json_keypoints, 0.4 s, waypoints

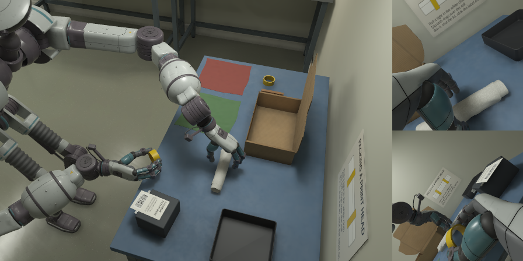R 701 -93 918, 63 78 1, 78 -63 0, 49, tips 23 23 153, 30 92 155, 6 93 155. L 966 -17 900, 1 0 -100, -100 0 -1, 71, tips 21 -12 153, 29 -104 155, 6 -104 155. Base. Camera 1096 -807 1939, -20 65 -74, 96 29 0
{"right": {"points": [625.0, -185.8, 916.7, 673.8, -70.8, 917.8, 727.6, -114.5, 917.9], "thumb": [22.6, 22.8, 153.1], "index": [29.6, 91.7, 154.5], "middle": [6.1, 93.4, 154.8]}, "left": {"points": [965.1, -16.6, 1019.8, 920.8, -17.2, 899.3, 1012.0, -17.1, 900.3], "thumb": [21.2, -12.1, 153.2], "index": [29.5, -103.9, 154.8], "middle": [6.0, -103.8, 154.6]}, "base": [0.0, 0.0, 0.000]}

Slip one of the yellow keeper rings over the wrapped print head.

{"right": {"points": [625.0, -185.8, 916.7, 679.4, -75.4, 917.8, 721.9, -110.0, 917.9], "thumb": [22.5, 33.8, 151.6], "index": [29.8, 85.9, 154.1], "middle": [7.1, 86.4, 152.8]}, "left": {"points": [963.5, -16.2, 990.4, 920.0, -16.5, 869.5, 1011.7, -16.5, 871.3], "thumb": [21.4, -11.4, 153.2], "index": [29.5, -104.1, 154.8], "middle": [6.0, -103.9, 154.6]}, "base": [0.1, 0.1, 0.000]}
